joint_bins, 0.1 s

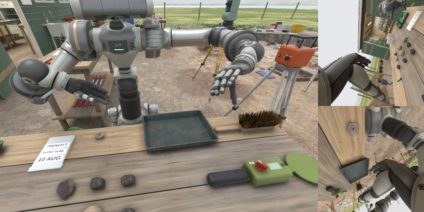R joints 59 36 -27 115 -79 86 30, 539 -50 1070, 45 85 -26, -76 21 -61, 72, tips 13 -3 105, 18 81 105, 3 83 106, -10 82 102, -23 82 89. L joints 123 76 -106 90 -21 38 78, 669 336 1133, 66 -27 -70, -18 85 -50, 81, tips 13 10 103, 18 -89 104, 3 -89 105, -11 -90 102, -24 -88 86. Torso joints 213. Camera 982 104 1348, -80 11 -58, 13 99 0

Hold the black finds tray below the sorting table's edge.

130 126 124 128 126 128 143 205 128 130 128 128 126 128 128 127 128 128 126 128 128 127 128 129 128 127 125 122 139 126 255 128 127 128 128 129 128 128 128 128 128 130 128 128 130 129 128
